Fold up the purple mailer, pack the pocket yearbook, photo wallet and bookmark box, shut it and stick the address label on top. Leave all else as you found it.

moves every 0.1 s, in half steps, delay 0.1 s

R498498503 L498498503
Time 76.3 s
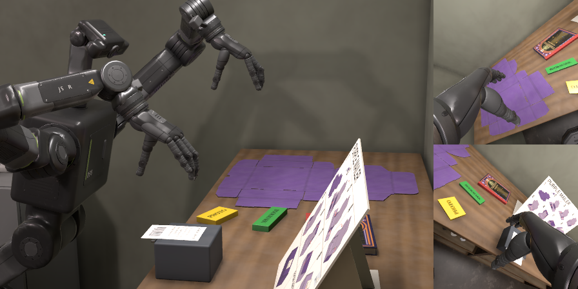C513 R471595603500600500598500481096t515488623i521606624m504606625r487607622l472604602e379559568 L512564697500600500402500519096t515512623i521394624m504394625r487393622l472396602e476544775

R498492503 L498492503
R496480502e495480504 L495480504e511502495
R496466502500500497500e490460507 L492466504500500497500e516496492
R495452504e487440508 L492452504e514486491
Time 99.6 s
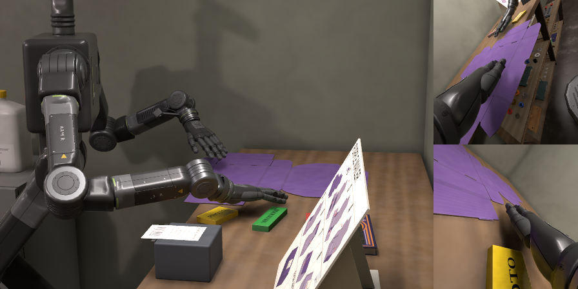C513 R520645659528594521574465557030t555604574i527643597m504654602r482645597l460620589e415609614 L484636773508598483452518586030t555396574i527356596m505347602r482355597l460379588e402620824

L460520481494538495500e491502499
L463518480494538495500
L465520480492536497500
L477530488494524498500
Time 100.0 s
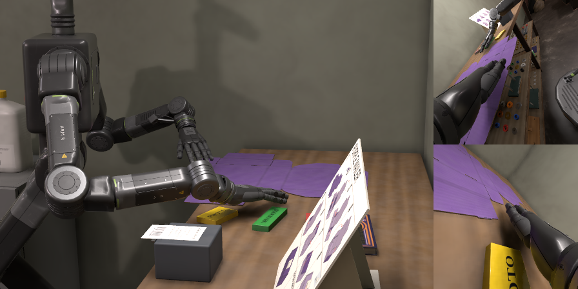C513 R520645659528593522573464558030t555604574i527643597m504654602r482645597l460620589e415609614 L476640769505597477476524594030t555396574i527356596m505347602r482355597l461380589e400620824

L491542496
L500546500
L503544500
L502546501
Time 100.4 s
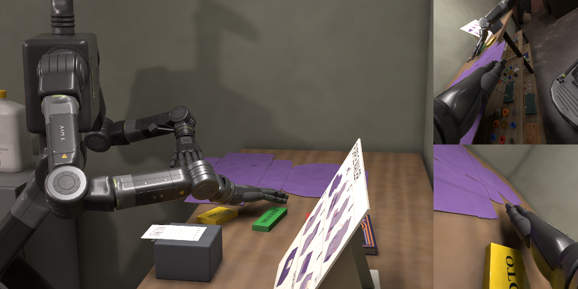C513 R520645660528593522573464558030t555604574i527643597m504654602r482645597l460620588e415609614 L473647767504596474487527595030t555396574i527356596m505346601r482355597l461380589e399621824

R505500504500498500500 L503544500502500501500
R528506516503486500500 L502530501l499498497
R552512533504472498500 Ll499498497
R568510552504470495500 Ll499498496
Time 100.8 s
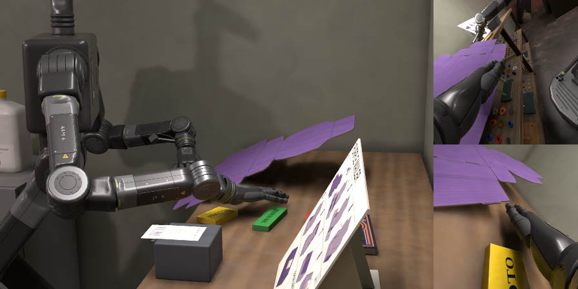C513 R521645661528593523571464560030t555604574i527643597m504654602r482645597l460621588e417609615 L473655767504596474487526596030t555396574i527356596m505346602r482355597l461379588e398622822

R566506565502474497500l500502497 Ll498498496
R559502578501482498500 Ll498498496
R555498584499488502500 Ll498498496
R554496589497492500500 Ll498499496
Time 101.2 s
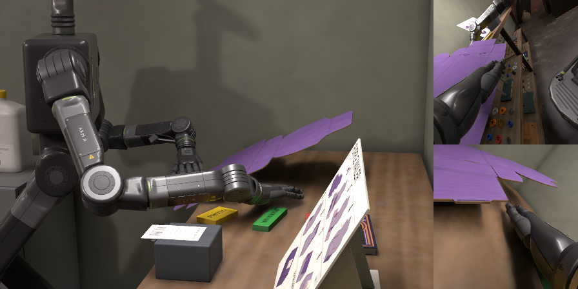C513 R534647673525592530559461571030t555604574i527643597m504654602r482645597l461620588e435611625 L473655767504596474487526596030t555396574i527356596m505346602r482355597l461378587e398622822

R550494584498494499500 L502494501l497499495
R533492564506500495500 L500476500l498501499
R515488538513506489500 L500452500l498499496
R502492514511508491500 L505436496500496500500r499501501l501500502
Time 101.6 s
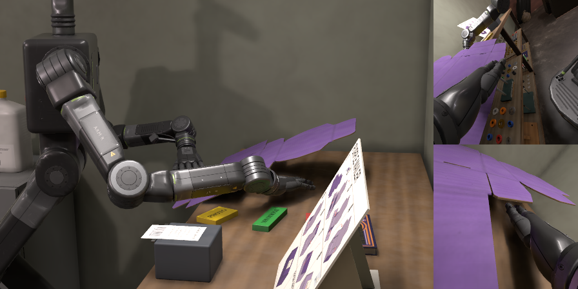C513 R543646689524592531555461573030t555604574i527643597m504654602r482645597l461620588e446612636 L473654767504596474487526596030t555396574i527356596m505346602r483355597l459377583e398621822

R499494504506504495500t499500500 L518432493500490500500e518500499
Rt500501500 L541440481497480500500
L565454468496474499500
L583478454494472498500
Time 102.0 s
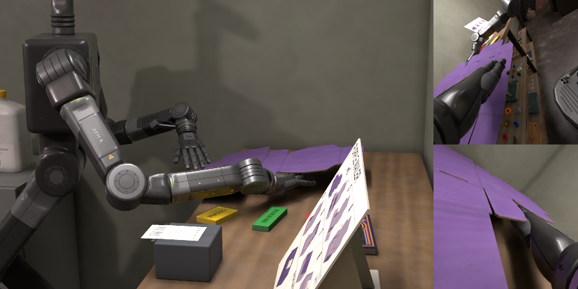C513 R544645691528589535556455569030t555604574i527643597m504654602r482645597l461620588e444613637 L477641766506596474481527594030t555396574i527356596m505346602r482355598l460377584e402621822

L590500447494474498500
L581520450496478499500
L565532458497484498500
L536536474
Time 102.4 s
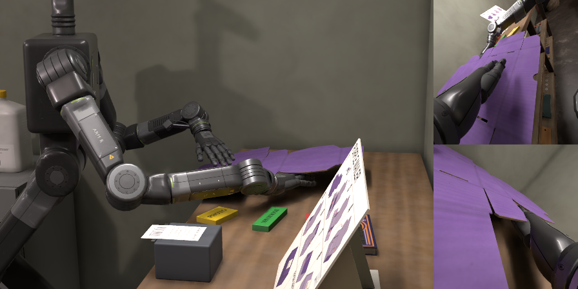C513 R544645691528589535556455569029t555604574i527643597m504654602r482645597l461620588e444613637 L494640756510595472464530588030t555396574i527356596m505346602r482356598l460377585e413624813

L514534491
L503534500
L499534502
L497528500r499502503
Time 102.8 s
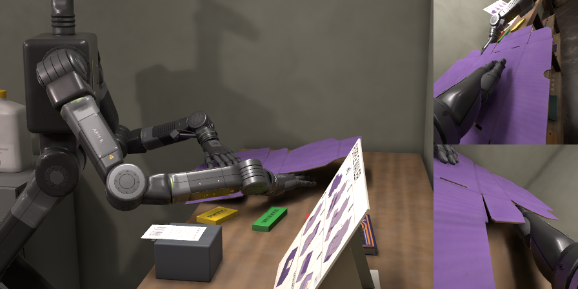C513 R544645691528589535556455569029t555604574i527643597m504654602r482645597l461620588e444613637 L499646753513595471462532587031t555396574i527356596m505344599r483353595l460377585e414625809

Ri500501499 Lm499503504
Rt500500501 L497516500m499504505l500501502
Li499502502m499505506r499506507
Ri501501499 Lr498507508l500502503
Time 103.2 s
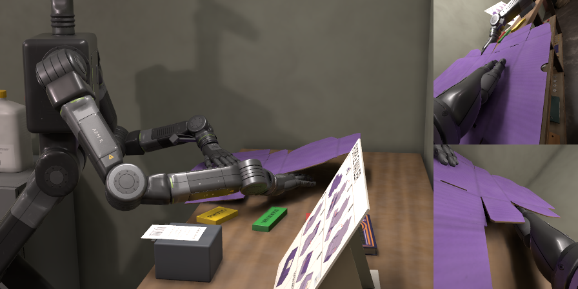C513 R544645691528589535556455569030t556604574i526643597m504654602r482645597l461620588e444613637 L499648753515594469462535586032t555396574i527355595m505342597r483351593l460376583e413626809

Rt501500500 L497514500507500508500i499502503m499507508l500501501
Rt499500500 Li500502503m499508508r498507508l500502502
Rt501500500 Lm499508509r499507508
R504492505501498498500 Lr499508509l501501501
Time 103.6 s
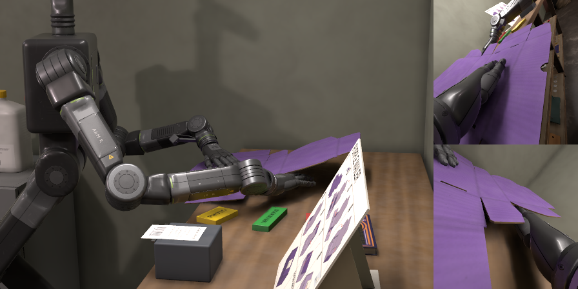C513 R544645691528589535556455569030t557603575i527644597m504654602r482645597l461621588e444613637 L499648753515594468462535586031t555396574i527356596m505344598r483353594l460376585e413626809

R517478525501490498500 Li500502502m499507508l501501501
R526460536504482498500t501500499i500500499 Lm499508509r499508509
R518436526501472498500t500500499 Lr499509510
R499420504499468502500i500501498 Lm500509510l501502502
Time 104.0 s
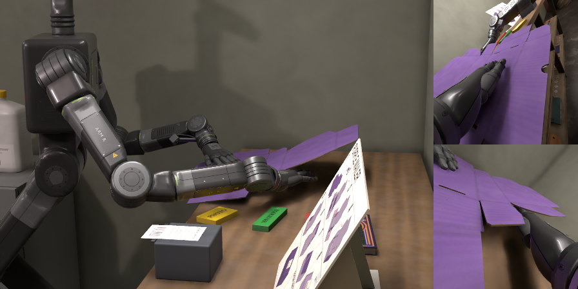C513 R546642694527588538551453572030t556604575i527644597m504654602r482645597l461621588e448612640 L500647753516593468462536585031t555396574i526357597m504344599r482353595l460377585e413626809

R478412494493466502500t500501499 Li500501501r499510511
R460418493491468506500t499501498i499500500 Lm500510511
R444432499488474506500t500501498i500499501 Lr499510510l500502502
R433444503485482507500t503500498i500499502 Li500501500m499509510l500499499
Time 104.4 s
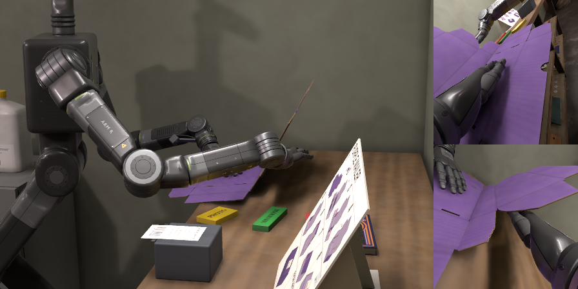C513 R543627695518590540535457583030t552604575i527644595m504654602r482645597l461621588e455605637 L499648753516593468463536586030t555396574i527357597m504346601r482355597l461379586e413626809

R423458508480488507500t503500498
R419470510479492509500 Lm499508508
R417480512477496508500t503500499 Li500499500m499507507
R417494512474498508500t504499500 Lr499505505l499499500
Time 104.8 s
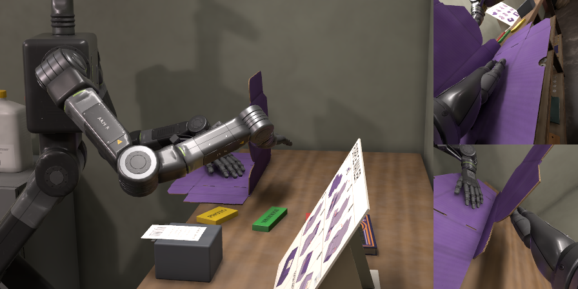C513 R529618695510595529529469591028t551606573i527644597m504654602r482645597l461621588e453602629 L499648752515594468463535586029t555396574i527358597m505347603r482357600l461378585e413626809

R422518512474500508500t505499500
R432538512477500508500t507498500
R449550510481498506500t507497500l500499500 Lr499504504
R464550509484498505500t506497501 Lm499507507
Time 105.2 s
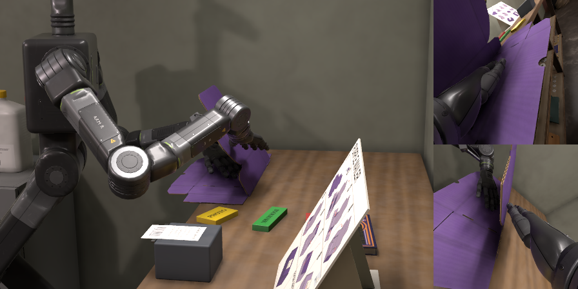C513 R513621697505599513530486594028t554605573i527643597m504654602r482645597l461621588e448601624 L499648753515594469462535586030t555396574i527356597m504347602r482357599l460377585e413626809

R475548507488500503500l499502497
R481542506490500503500t502498502l499504495 Li500499499r499504504
R489528502t500499502
Rt499499503i500500499 Li500501500
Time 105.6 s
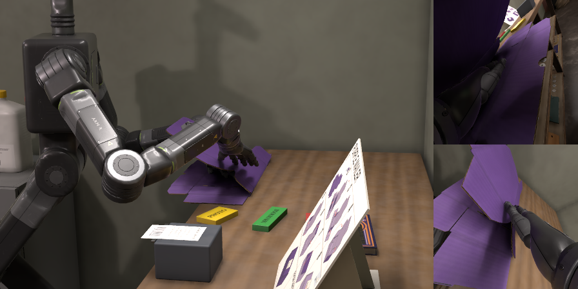C513 R507629697502600505530495595030t560604572i527644596m504654602r482645597l461620589e445603623 L499648753514594469462534586030t555396574i527356596m504347602r482356599l460377585e413626809

Rt499499504 Lr499504504
Ri501499501 Li500501500r499503504
Rt500498504 Li500500501
Ri502498502 Li500501502
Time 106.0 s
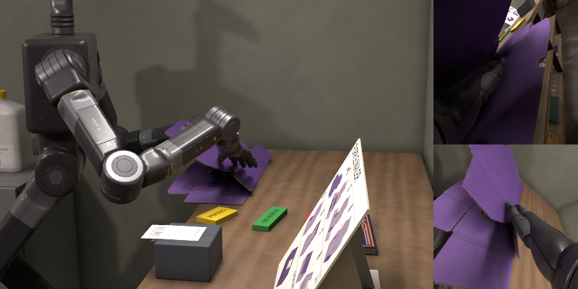C513 R506630697501600506530494595030t559605571i526645595m504654602r482645597l460620588e445603623 L499648753514594469462534586030t555396574i527356596m504346602r482356598l460377585e413626809

Rt499498505i502498503 Li500501501r500504504
Rt497498505i502498503 Lr500505505
hold
Rt496498505 Lr500503503
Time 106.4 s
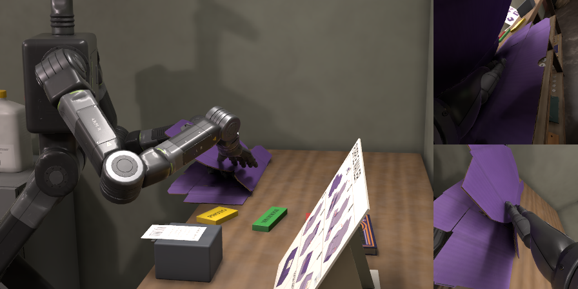C513 R506630698501600506530494595030t558604572i526645596m504654602r482645597l460620588e445603623 L499648753514594469462534586030t555396574i527356596m504346602r482356598l460377585e413626809

R500512500t497498506i502497503 Li500501501m499508508
Rt499497506
Rt498497506i503497503 Li500501502r500503503
Rt499497506
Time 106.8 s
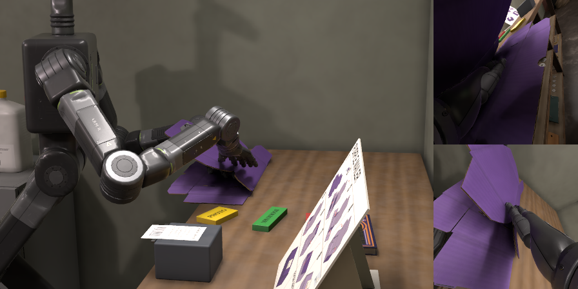C513 R506630698501600506530493595030t556604574i526644597m504654602r482645597l460621588e445603623 L499648753514594469462534586030t555396574i527356596m504346601r482355598l460377585e413626809

Rt498497505
Rt498497505 Li500501501r500503503
Lm500509509
Rt500496505i502498502
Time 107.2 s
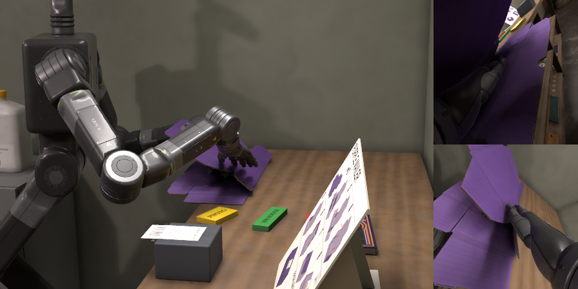C513 R507630698501600507530493595029t553604575i527644597m504654602r482645597l460621588e445603623 L499648753514594469462534586030t555396574i527356597m504346601r482356598l460377585e413626809

Rt502497504
Rt503497504
Rt504497504
Rt503497504
hold
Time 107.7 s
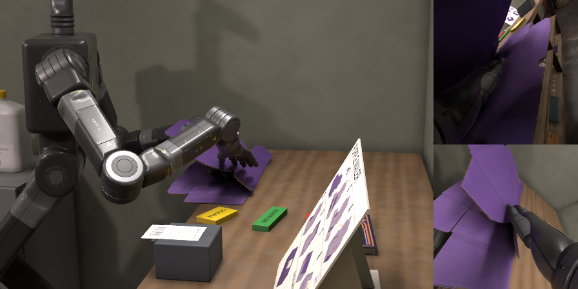C513 R507630698501600507531493595029t553604575i527643597m504654602r482645597l460621588e445603623 L499648753514594469462534586030t555396574i527356596m504346601r482356598l460377585e413626809

Li500501502
Lm499509509
Rt503496504l500499501 Li500501501r500502503
Rl500502497 Li500502502
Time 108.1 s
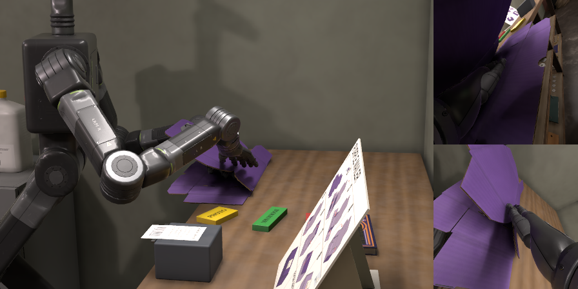C513 R507630698501600506531494595029t553605575i527644596m504654602r482645597l460621588e445603623 L499648753514594469462534586030t555396574i527356597m504347602r482356598l460377585e413626809

Rt505495504i501498503 Li500501501
Rt506496503 Lm499509509r500502502
Rt505496503 Lr500501501
Ri501499502 Li500500499
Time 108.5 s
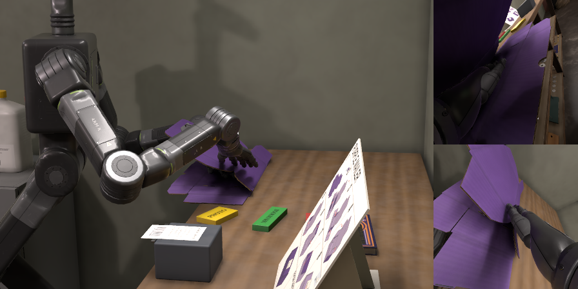C513 R507630698501600506531494595030t553604575i527644597m504654602r482645597l461620588e445603623 L499648753514594469462534586029t555396574i527357598m504347602r482356598l460377585e413626809

Rt506496503 Li500500499
Rt505496503i501498502 Li500500499
Li500500498
Rt506495503i500497503 Li500500497r500501501
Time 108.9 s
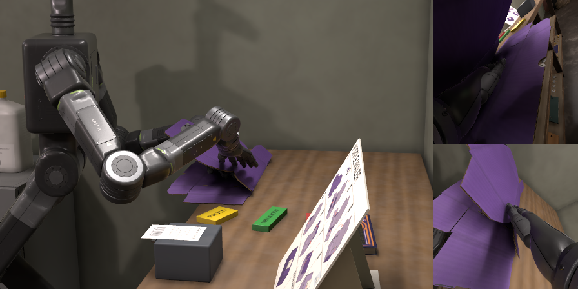C513 R507630698501600506531494595029t554604575i527644597m504654602r482645597l461621588e445603623 L499648753514594469462534586029t555396574i527357598m504347602r482355598l460377585e413626809

R510492497496498499500t505496503i501498501 Li500499496
R525464493501498498500t506497502 Li500499496
R529442477505498496500 Li500498495m499509510
R520434455506498495500t503499501i500503497 L498510503i500501502
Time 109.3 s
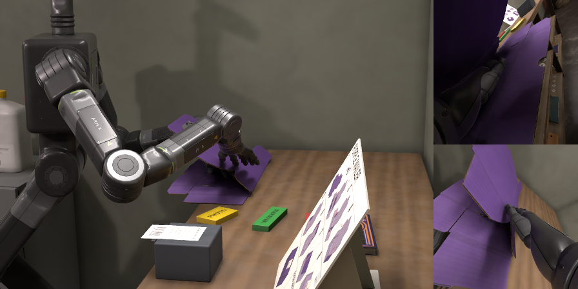C513 R508627697501600507531493595030t556602576i528640601m504654602r482645597l461621588e446603623 L499648753514594469462534586030t555396574i527356594m505346601r483355597l460377585e413626809

R505438429505498496500t503499499i499504496
R495444415505498496500 Lm499509510
R488454407t501500498i499503496 Li500502504m499508509
R482466403503500500500t501500498 Li500501502r499502501
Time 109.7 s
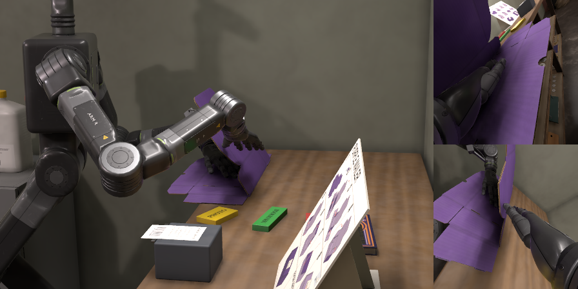C513 R510615685504599512529487595032t560601576i527642599m504654602r482645597l461621588e444597616 L499648753514594469462534586030t555396574i527357596m505346602r483355597l460377585e413626809

R477482402t500501499i500502497 Lm499509509
R473492401t497502499i501501498 Li500500501r499502501
R480498429i501501499l500499501 Lm499508508
R490498466t496502500i501503496l499502497 Lr500500501
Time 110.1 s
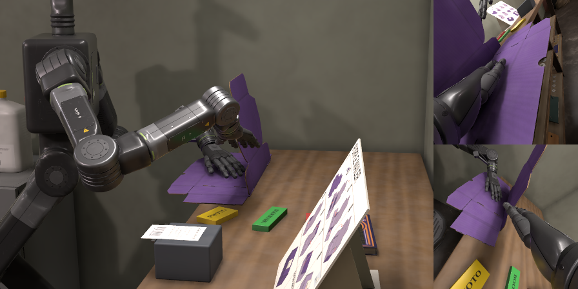C513 R506611666505599514529486595031t560602575i526642599m504654602r482645597l461621588e434590605 L499648753514594469462534586030t555396574i527356597m505346602r482356597l460377585e413626809

Li500502502m499509509r500499500
R502500504 Li500503503r500500501
Lr500502502
Ri500502497 Li500501500
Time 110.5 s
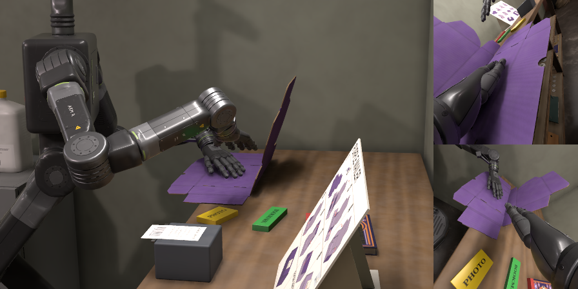C513 R504611661504599513529486595029t556604574i527642599m504654602r482645597l460621588e431588603 L499648753514594469462534586030t555396574i527356597m504346602r482355597l460377585e413626809

Li500500499
R503500502
R505502504i500503496 Li500501501r501502502
Li500500501
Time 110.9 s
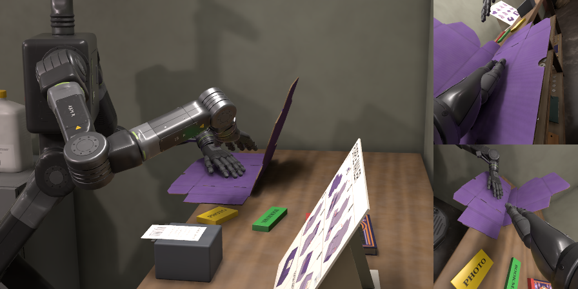C513 R505611661504599513529486595029t556604574i527642599m504654602r482645597l460621588e431588603 L499648753514594469462534586030t555396574i527357596m504347602r482356598l460377585e413626809

hold
Ri500502497 Li500501501r501501502
Li500501501
Rt501499500i500499500
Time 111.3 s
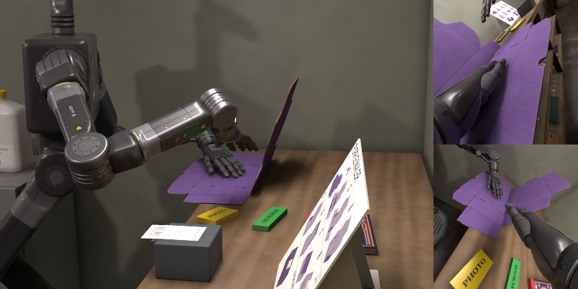C513 R505611661504599513529486595029t556604574i526642599m504654602r482645597l460621588e431588603 L499648753514594469462534586030t555396574i527356597m505347602r482356598l460377585e413626809

Rt512491505i499494506m500496504r500499501
Rt523466521i497483515m500484513r501492508l501502498 Lm498509509
Rt513436539i496473519m500471519r503482516l504495505 Lr500501501
Rt478413545i496473516m499465517r504473519l508488511
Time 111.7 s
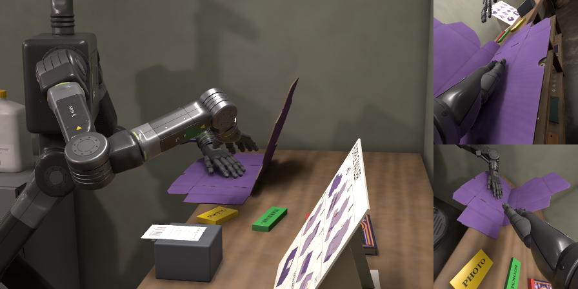C513 R505611661504599513529486595031t567595580i525633608m504649607r483643599l461621588e431588603 L499648753514594469462534586030t555396574i527356597m505347602r482355598l460377585e413626809

Rt443418532m500470511r504471516l510485513
Rt445442512i499491504m500481505r503479509
Rt468469499m500490502r501489504
Rt491486497l501497502
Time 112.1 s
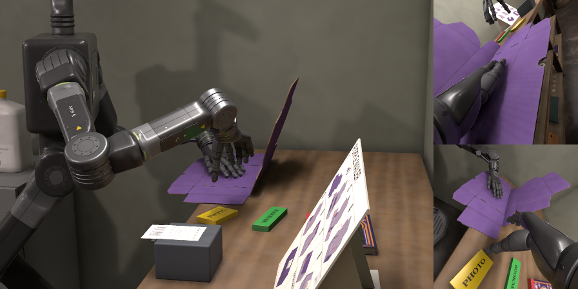C513 R505611661504599513529486595093t529501626i521607624m504610625r487611620l470608600e431588603 L499648753514594469462534586030t555396574i527356597m504347602r482355598l460377585e413626809

Rt494495498 Le501504488
Rl501499501 Li499501501r501501501e498512466
Le496518445
Le497516436
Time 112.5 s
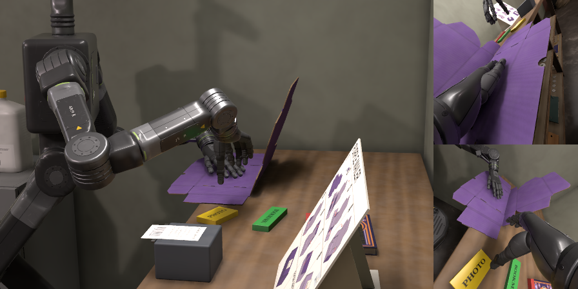C513 R505611661504599513529486595096t516487623i521606624m504606625r487607621l471605602e431588603 L499648753514594469462534586030t555396574i527356597m504347602r482355598l460377585e413627806

Le500514436
hold
Lm499509508
Lr501500500
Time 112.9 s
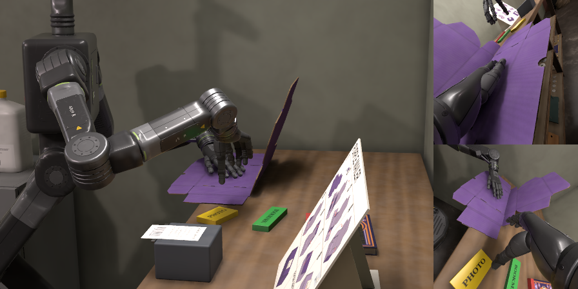C513 R505611661504599513529486595096t515488623i521606624m504606625r487607621l472604602e431588603 L499648752514594469462534586030t555396574i526357597m504347602r482355598l460377585e412629795

Li500500501
Lm499510510
Lm499509509
R501498518499502502500 Lr500501501
